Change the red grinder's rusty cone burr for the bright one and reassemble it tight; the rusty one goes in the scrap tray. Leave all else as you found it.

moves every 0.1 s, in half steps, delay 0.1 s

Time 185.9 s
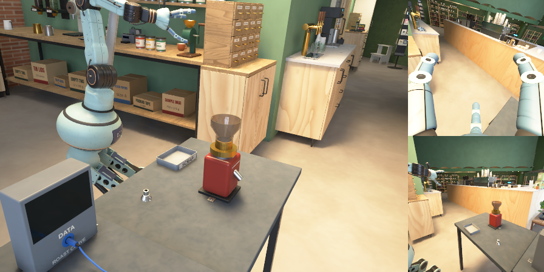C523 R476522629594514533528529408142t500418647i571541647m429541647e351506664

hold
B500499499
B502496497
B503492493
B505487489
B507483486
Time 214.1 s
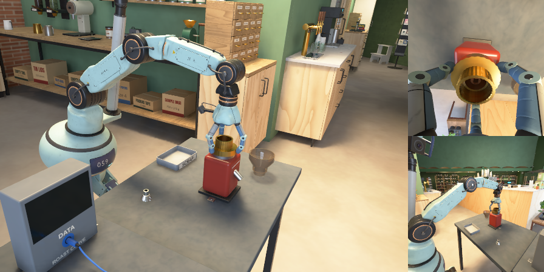C523 R521609484500600500571500570085t500449646i543526647m457525647e444539525

R497500498502390501500
R498500499500390500500i472479492m529483492
R498500499500390500500
R498500499499390502500
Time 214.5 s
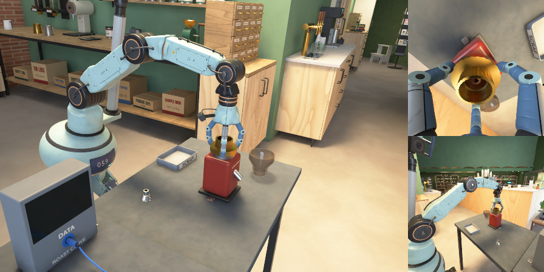C523 R520609484500600500497500600085t500449646i543525647m457525647e444539525

R500500497499394502500
R500500497500412500500
R500500497500438500500
R500500497500466500500
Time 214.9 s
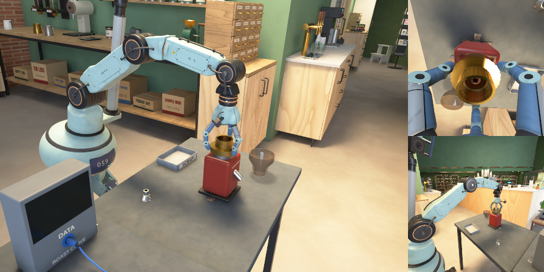C523 R520609484500600500429499571085t500449646i544525647m457525647e444539525

hold
hold
Rt500517498i478484495m522487495
R500500497498502499500t500506500i493494500m508495500
R500500497498506499500t500499500i501500500m499500500
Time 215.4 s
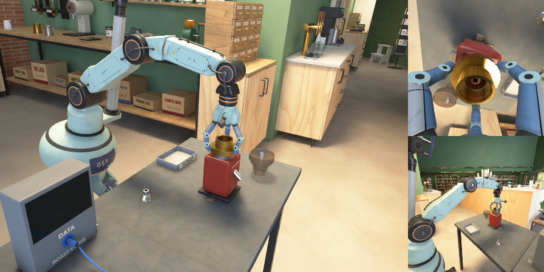C523 R520609484499600500426499567085t500448646i544525647m457525647e444539525

R500500497500512500500t500497500i503502500m498501500
R500500497500528500500t500495500i504502500m496502500
R501500498500550500500t500493500i506504500m494504500
R500500500498576499500t500496500i505503500m494503500
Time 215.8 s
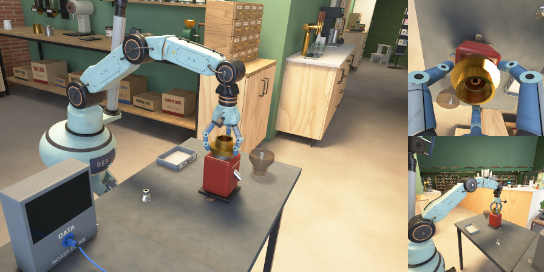C523 R520609484500600500437500578094t500444647i547527647m453528647e444539525

R500500500498596499500i503502500m496502500
R500500500500608500500m499500500
R500500500500610500500
R500500500500610500500
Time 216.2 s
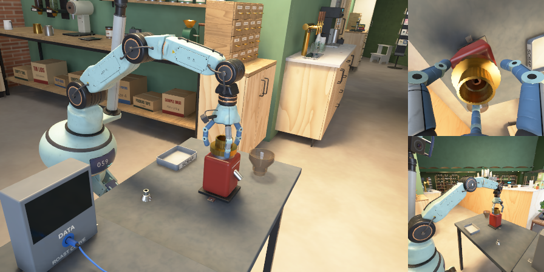C523 R520609484500600500495500600102t500441647i551529647m448530647e444539525

R500500503500610500500
R500500500500610500500m501500500
R500500500500610500500
R500500500500608500500
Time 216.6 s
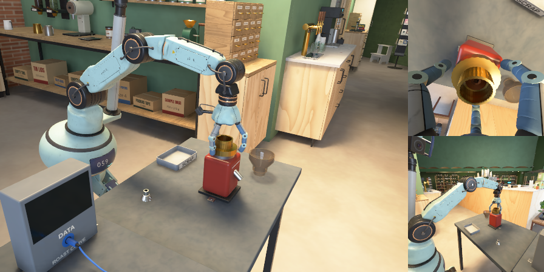C523 R520609484500600500570500572101t500441647i551529647m449529647e444539525

R500500500500608500500
R500500500500610500500
R500500500500612500500
R500500500500610500500
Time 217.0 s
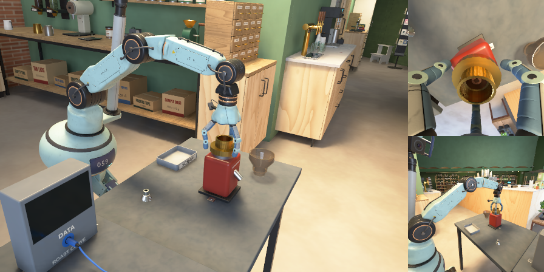C523 R520609484500600500599500488101t500441647i551529647m449530647e444539525

R500500500500610500500
R500500500500608500500
R500500500500610500500
R500500500500610500500
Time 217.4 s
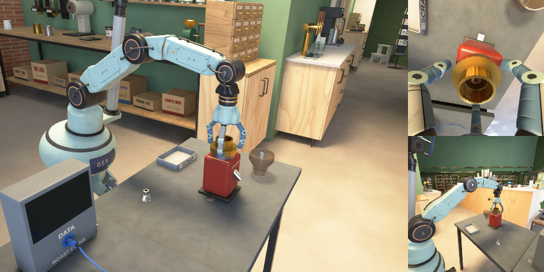C523 R520609484500600500567500425101t500441647i551529647m449530647e444539525

R500500500498610499500
R500500500498610499500
R500500500500610500500
R500500500500610500500
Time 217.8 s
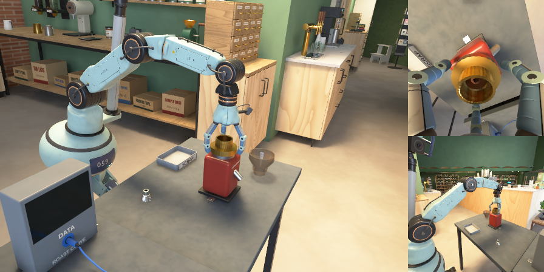C523 R520609484500600500491500400101t500441647i551529647m449530647e444539525

R500500500500608500500
R500500500500608500500
R500500500500610500500
R500500500500610500500
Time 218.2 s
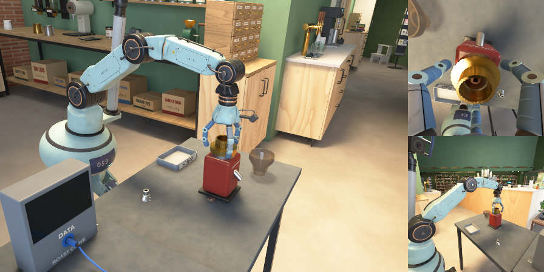C523 R520609484500600500421500439101t500441647i551529647m449530647e444539525

R500500500499606502500
R500500500499586502500
R500500500498564499500
R500500500498534499500
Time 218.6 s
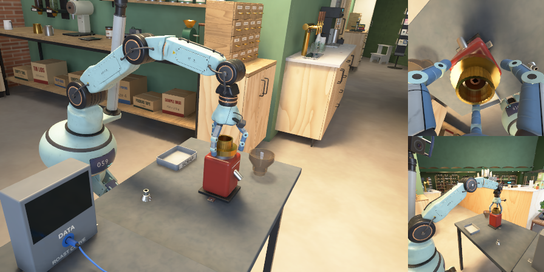C523 R520609484499600500400499510101t500441647i551529647m449530647e444539525

R500500500500512500500
hold
hold
R500500500500498500500t500506500i496497500m505497500
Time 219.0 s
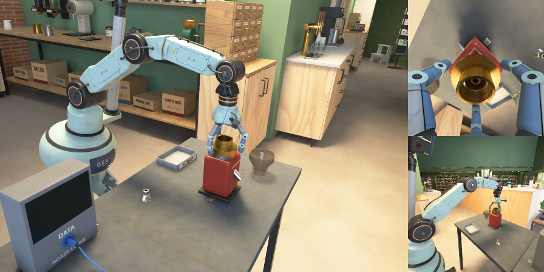C523 R520609484500600500403500525101t500441647i551529647m449530647e444539525

R500500500500496500500t500512500i490494500m510494500
R500500500500496500500m510494500
R500500500500490500500t500508500i492496500m504497500
R498500499500472500500t500504500i491495499m511493499
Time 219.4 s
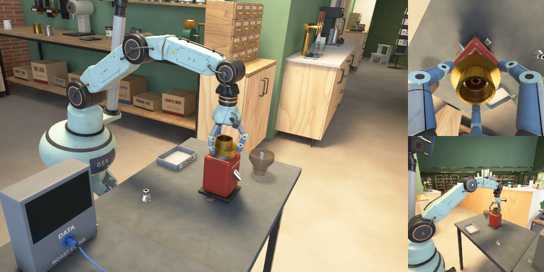C523 R520609484500600500403500523088t500448647i545526647m454527647e444539525

R497500500500450500500t500514498i479488495m523486495
R499500502500424500500t500523496i470482491m534481491
R500500500500404500500m533483491
R500498500502394501500i471484492
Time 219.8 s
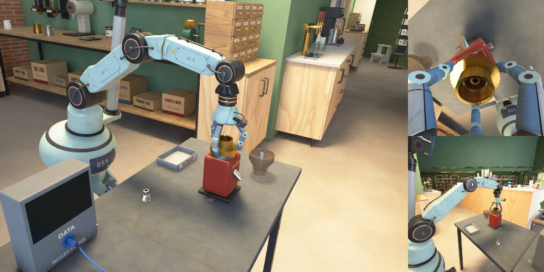C523 R520609484500600500402500478085t500448647i543524646m456525646e444539525

R500498500502390501500m531483492
R500498500500388500500
R499498502500390500500
R499498502500390500500
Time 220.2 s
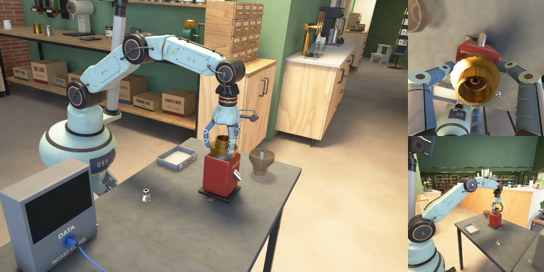C523 R520609484500600500441500419085t500449647i543524646m456525647e444539525

R499498502500390500500
R499498502500392500500
R497498500500390500500
R497498500500390500500i470483492m530481492
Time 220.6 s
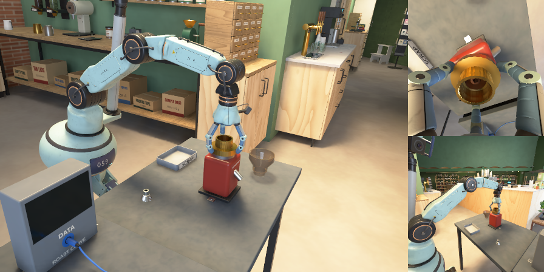C523 R521609484500600500519500402085t500449647i543524646m456525647e444539525

R497498500500388500500
R497500500499390502500
R497500500500392500500
R497498500500392500500
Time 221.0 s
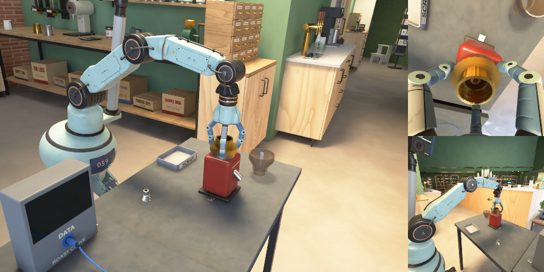C523 R521609484500600500585500448085t500449647i543524646m456525647e444539525

R497498498500390500500
R497500498500390500500
R497500498500388500500
R497498498499390502500
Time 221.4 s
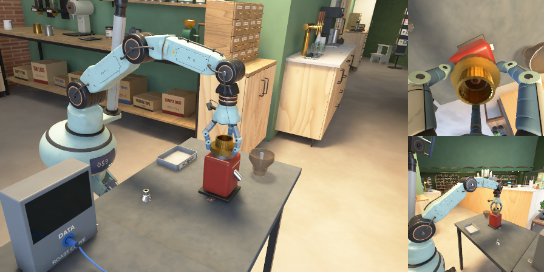C523 R521609484501600500593499536085t500449647i543525646m456525647e444539525

R498498499499390502500
R500500497502390501500
R498500496502390501500
R500500497500388500500
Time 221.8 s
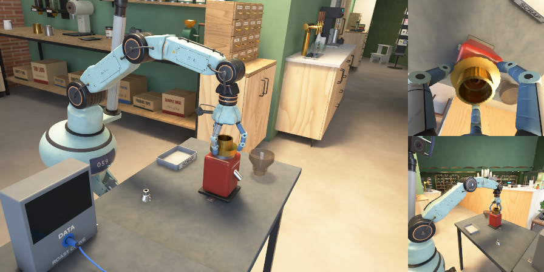C523 R520609484500600500537500593085t500449647i543525646m456525647e444539525

R500500497500390500500
R500500497500390500500
R500500497500392500500
R500500497500412500500
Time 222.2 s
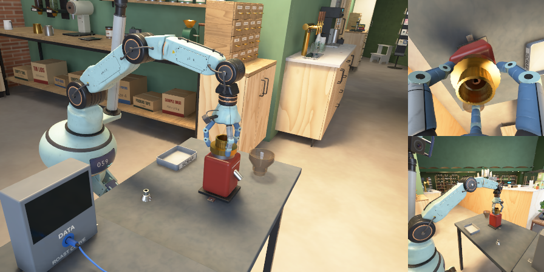C523 R520609484500600500467500594085t500449647i543525646m456525647e444539525

R501500498500438500500
R501500498500466500500i472482492m531481491
hold
hold
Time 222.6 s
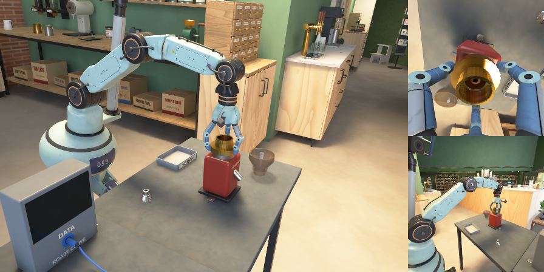C523 R520609484500600500426500567085t500449647i543525646m456525647e444539525

Rt500517498i478486496m524485495
R501500498499504502500t500506500i492495500m508495500
R501500498499506502500t500499500i501501500m499500500
R500500500500510500500t500497500i502502500m497501500
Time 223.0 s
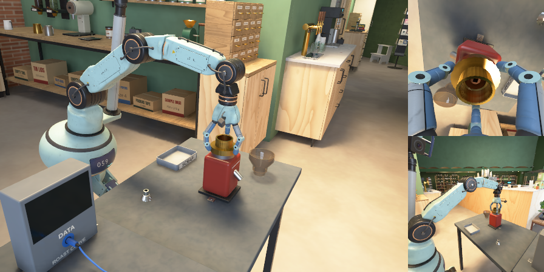C523 R520608484500600500426500568086t500448647i544525647m455526647e444539525

R500500500500528500500t500495500i504502500m496502500
R500500500500550500500t500493500i507504500m494503500
R500500500500570500500t500495500
R500500500500586500500t500498500i503502500m498501500
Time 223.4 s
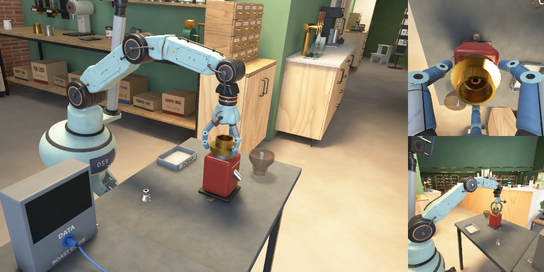C523 R520608484500600500447500585098t500442647i549528647m450529647e444539525

R500500500500594500500
R500500500500594500500
R500500500500592500500
R500500500500594500500
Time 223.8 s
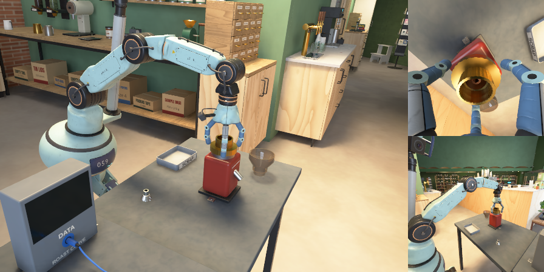C523 R520608484500600500522500598101t500441647i551529647m449529647e444539525

R500500500500594500500
R500498500500594500500
R500498500499594502500
R502500501499590502500
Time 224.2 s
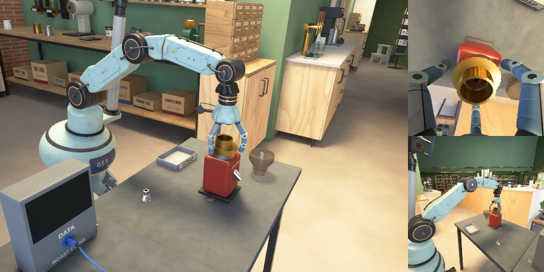C523 R520608484500600500575500567101t500441647i551529647m449529647e444539525

R502502501500578500500
R500500500498560499500
R498498499500534500500
R500498500500510500500
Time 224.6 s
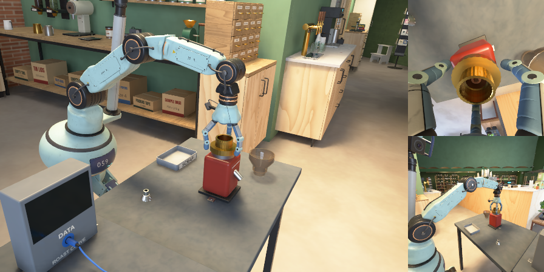C523 R520608484500600500598500520101t500441647i551529647m449529647e444539525

hold
hold
Rt500508500i495498500m505497500
R500502500500498500500t500514500i490495500m510494500
R500502500500494500500t500512500i490494500m510494500
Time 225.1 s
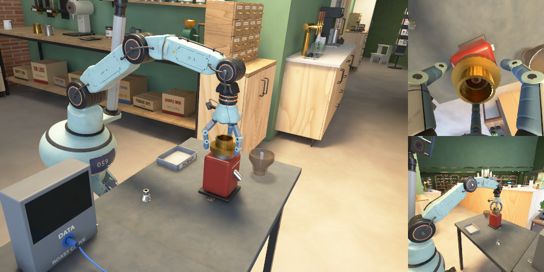C523 R520608484500600500598500519099t500443647i550529647m450529647e444539525

R500500500500490500500t500496500i500500499m500500499
R500500500500474500500t500505499i490494499m511494499
R500500500500450500500t500516498i478486496m523487496
R500498500502422501500t500524496i469481492m532482492
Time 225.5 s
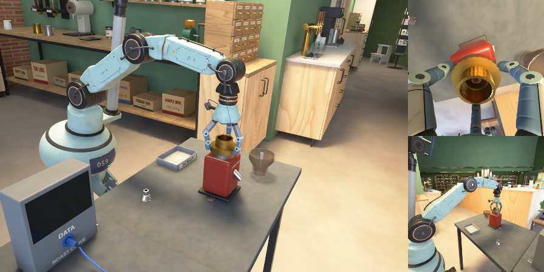C523 R520608484500600500596500529089t500447647i545527646m454526646e444539525

R500498500502402501500
R500500500500392500500
R498498499501390498500
R498498499500388500500m530484492
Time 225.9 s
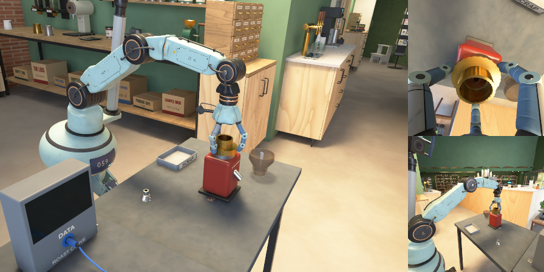C523 R521608484500600500556500583085t500449647i543526647m456524646e444539525

R498500499500390500500
R500500500502390501500
R500498500502390501500
R500498500500412500500
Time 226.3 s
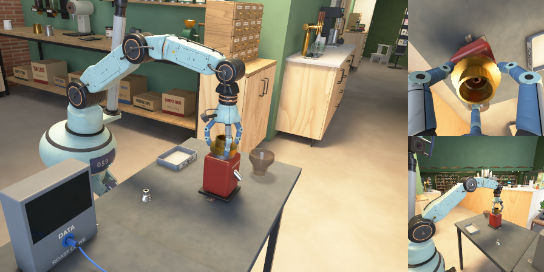C523 R521608484500600500476500597085t500449647i543526647m456524646e444539525

R500496500500436500500
R500494500500468500500
R500492500500488500500
R498490499
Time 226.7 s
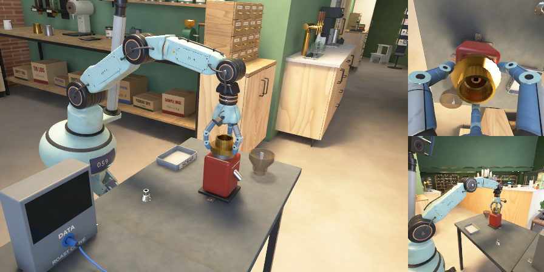C523 R521608484500600500433500575085t500449647i543526647m456524646e444539525

R498490499
R500492500
hold
R499494502
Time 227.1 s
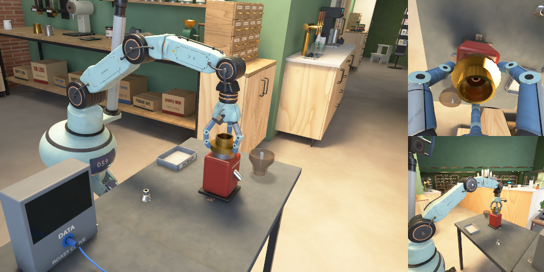C523 R521606484500600500432500574085t500449647i544526647m456524647e444539525

hold
R500494500
R500482500
R499464502i471481492m531485492
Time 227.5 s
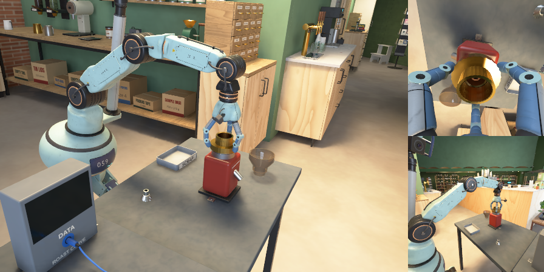C523 R521606484500600500432500574085t500449647i544526647m456524647e444539525

R499456504500502500500
R500458514
R500472539500506500500
R499486565500510500500
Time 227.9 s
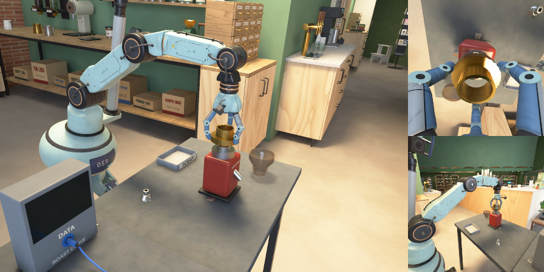C523 R520598485500600500433500574085t500449647i544526647m457525647e444538526

R498502587500512500500
R497516595500512500500
R496532597500512500500
R497546591500512500500i469482492m529484492
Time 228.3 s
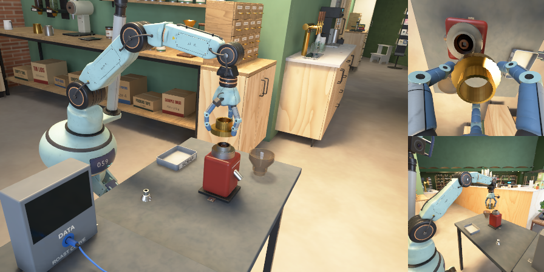C523 R520599503500600500440500580085t500449647i544525647m457525647e440529535

R499564582500512500500
R499574568500510500500
R498584555500508500500
R497590542501506498500
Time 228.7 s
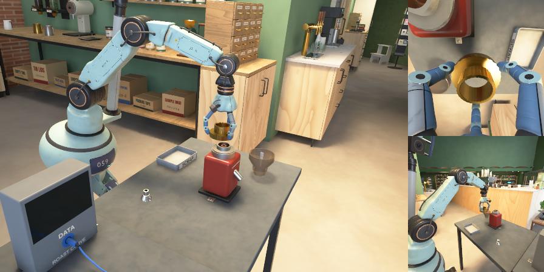C523 R520612520500600499447500585085t500449647i544526647m457525647e439526541

R498592530503504500500
R498588520
R499578512500502500500
R498564506
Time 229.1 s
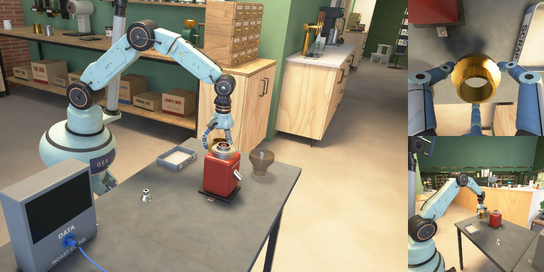C523 R520633528500600500450500586085t500449647i544526647m457525647e444531543

R499554502
R500546500
R500536500
R500524500
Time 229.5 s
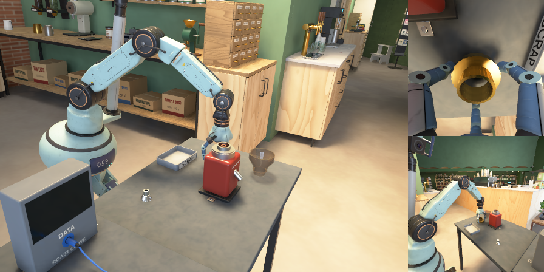C523 R520646528500600500450500587085t500449647i544526647m457525647e448536542

R500510500
hold
hold
R500502500t500511499i484490498m515491498
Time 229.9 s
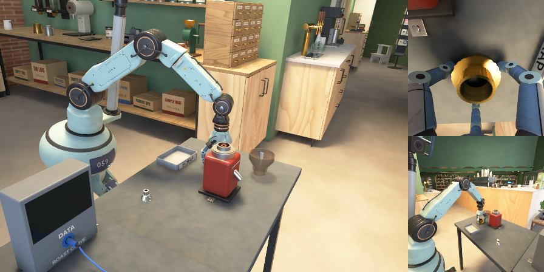C523 R520650528500600500450500587085t500449647i544526647m457525647e450538542

Rt500501500i500500501m500500501
R499500502t500498500i502501500m498501500
Rt500496500i503502500m497502500
Rt500493500i506503500m493504500
Rt500493500i505503500m494504500
Rt500497500i503502500
